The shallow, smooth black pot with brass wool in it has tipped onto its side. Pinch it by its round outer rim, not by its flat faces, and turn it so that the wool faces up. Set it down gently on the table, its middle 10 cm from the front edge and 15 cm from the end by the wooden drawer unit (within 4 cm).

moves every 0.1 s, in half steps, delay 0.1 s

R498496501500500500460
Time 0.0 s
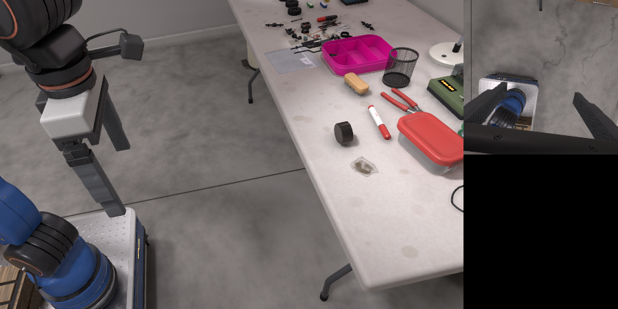C546 R446594333500600500517500401128

R505496506
R518496514
R541498529
R563498546
R580498555501500502500
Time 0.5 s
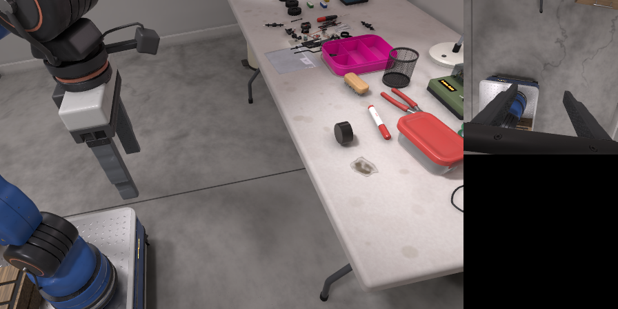C546 R452594337500600500517500401088

R588500559
R592502562501500502500
R590502563500500500500
R592504564500500500500
R592504562500500500500
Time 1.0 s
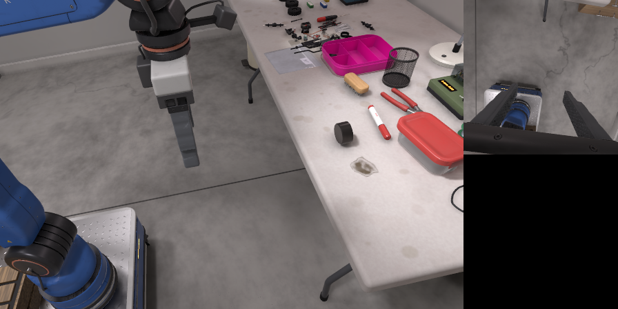C546 R475595352498600499517500401088

R592506562
R592508562500500500500
R590508563
R590510563501500502500
R589510561
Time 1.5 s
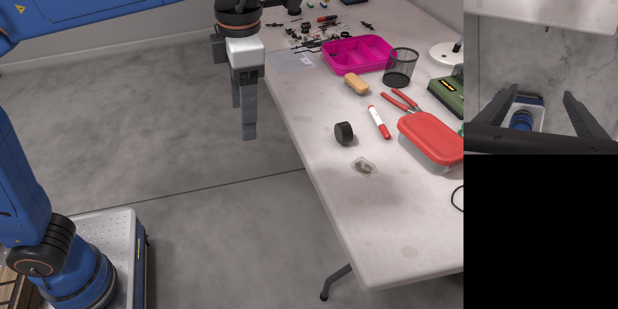C546 R498597368496600499517499401088

R592514562
R589516561
R589518561500500500500
R589520561
R591522560501500502500
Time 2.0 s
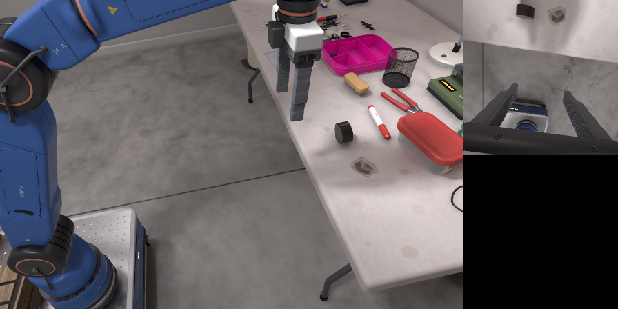C546 R522602384495600499517500401088

R588526559
R588530559501500502500
R584534557
R584542557498500501500
R580548555498500501500
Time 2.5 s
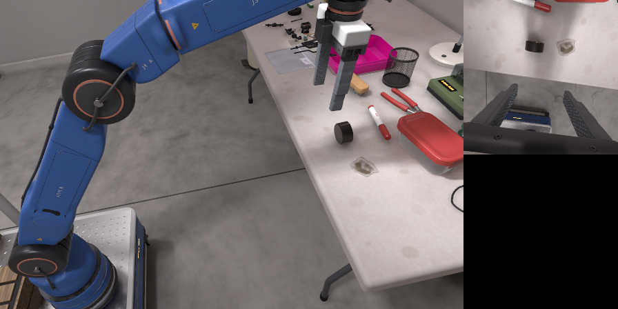C546 R544611399493600499517500401088

R575560552500500503500
R560566541
R542570531
R521556519
R509540509
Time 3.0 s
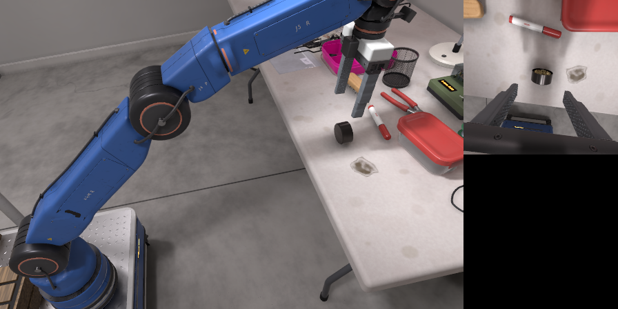C546 R560627410491600498517500401088

R500520503
R498506501
hold
hold
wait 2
R497494500
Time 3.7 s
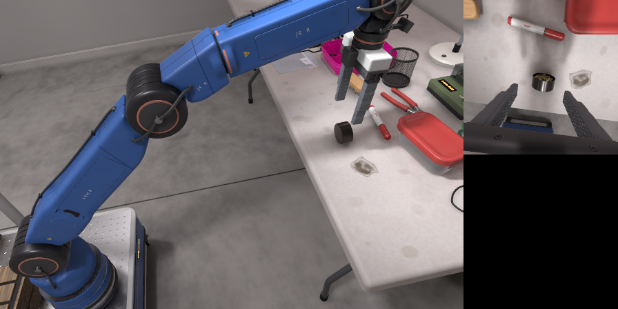C546 R560632410492600498517500401088

R497492500
R497490500
hold
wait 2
R504504499500500503500
R510514497500502507500
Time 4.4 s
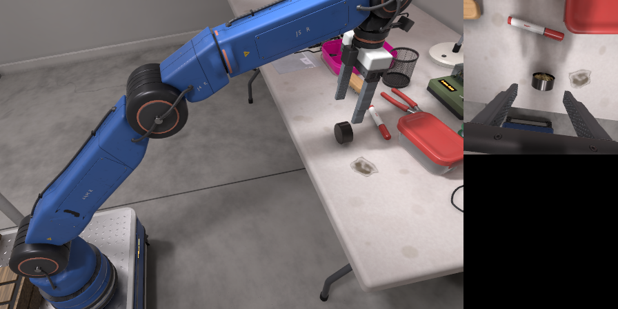C546 R560631410492600498517500401088

R515536497498502511500
R509548496498500514500
R502558496498500514500
R495558496498500511500
R489554498497500510500
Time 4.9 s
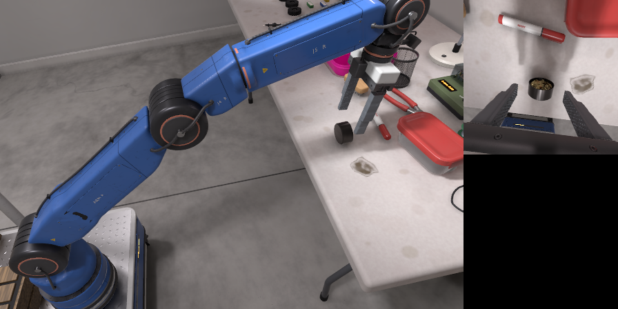C546 R563641409483598497516500401088

R490548500498500507500
R493536500
R494518499500500500466
R497504500
R498502501
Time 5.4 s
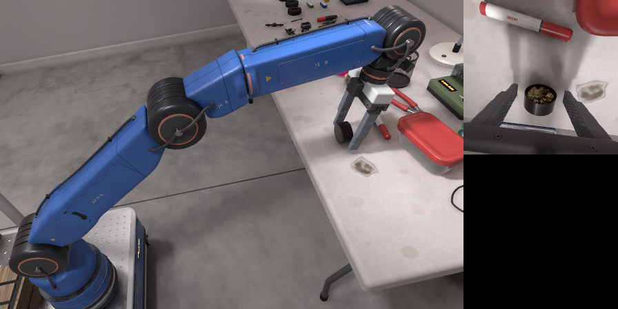C546 R561653409478597496516500401088

hold
hold
hold
hold
R499496498500500500496
hold
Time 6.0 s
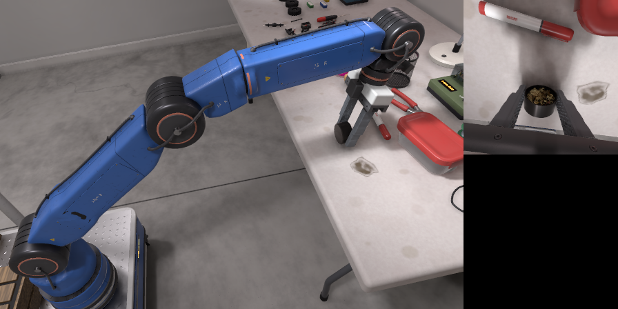C546 R561653409478597496516500401057

hold
hold
hold
R498496501
R497496502
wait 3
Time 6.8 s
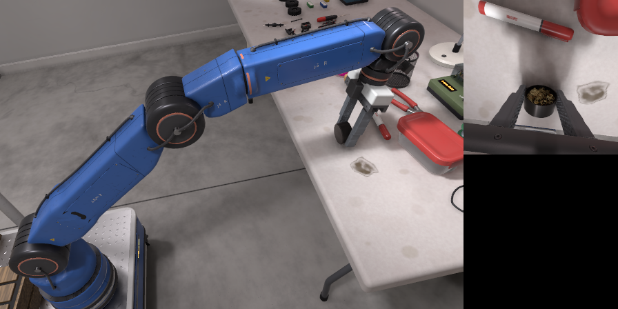C546 R561653409478597496516500401057

R500492500501500494500
R502486499503500488500
R502480493505500476500
R503474488505502466500
R505470479504502462500
R507470472505502459500
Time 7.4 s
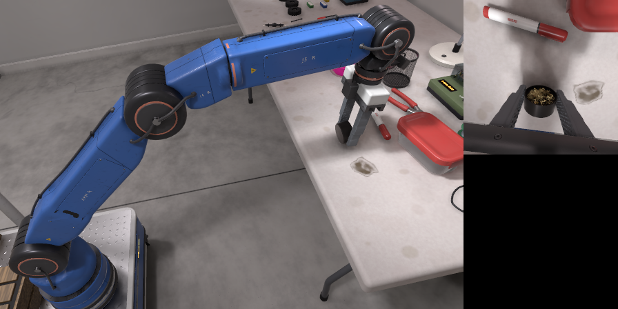C546 R562651408491600499516501401057

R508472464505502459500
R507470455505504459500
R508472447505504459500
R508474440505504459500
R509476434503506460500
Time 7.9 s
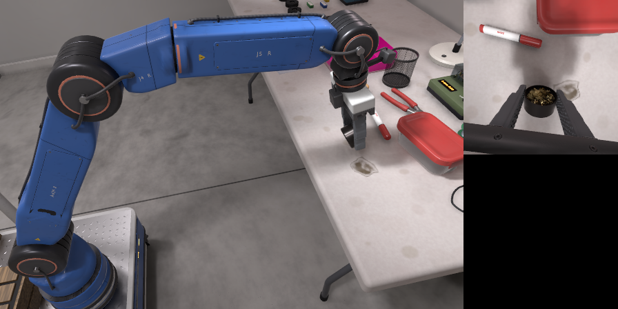C546 R565645398525597504513500401057

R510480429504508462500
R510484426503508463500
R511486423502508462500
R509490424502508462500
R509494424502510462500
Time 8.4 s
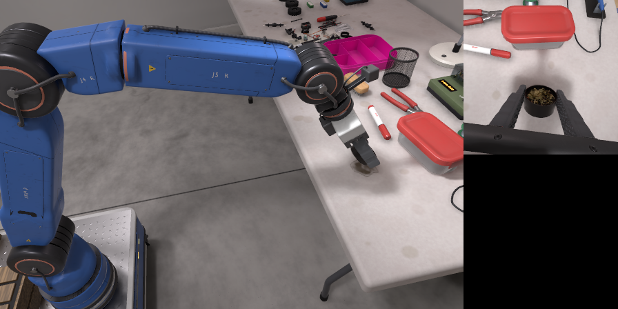C546 R568642380556583505508500400057

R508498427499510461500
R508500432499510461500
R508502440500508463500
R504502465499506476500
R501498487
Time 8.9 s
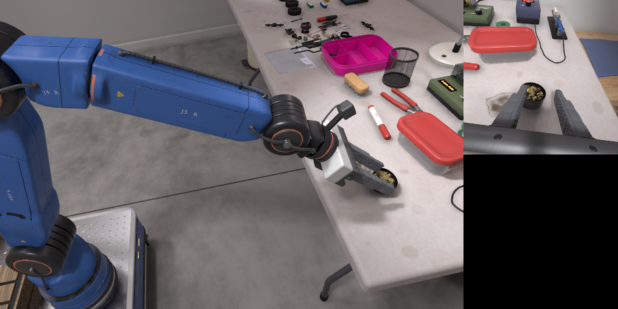C546 R571643362580560501500501400053

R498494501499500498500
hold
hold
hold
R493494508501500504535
